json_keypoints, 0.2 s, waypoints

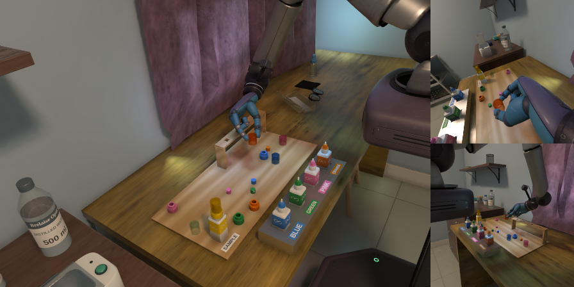R 447 112 133, -63 44 -64, 57 82 0, 10, tips 15 28 124, 15 62 126, 7 44 64, -10 42 58, -22 41 53. Base. Camera 13 806 635, 54 -65 -54, -81 -59 -9
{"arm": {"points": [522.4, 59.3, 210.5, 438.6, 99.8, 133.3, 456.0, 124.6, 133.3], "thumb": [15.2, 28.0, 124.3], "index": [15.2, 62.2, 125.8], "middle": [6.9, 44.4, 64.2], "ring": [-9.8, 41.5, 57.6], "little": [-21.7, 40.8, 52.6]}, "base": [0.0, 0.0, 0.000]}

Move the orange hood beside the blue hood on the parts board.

{"arm": {"points": [458.7, 51.6, 169.9, 377.3, 95.9, 93.0, 388.7, 112.4, 93.0], "thumb": [15.9, 35.8, 122.4], "index": [16.2, 53.7, 123.6], "middle": [6.8, 44.4, 64.1], "ring": [-9.9, 41.6, 57.2], "little": [-20.9, 40.1, 53.5]}}
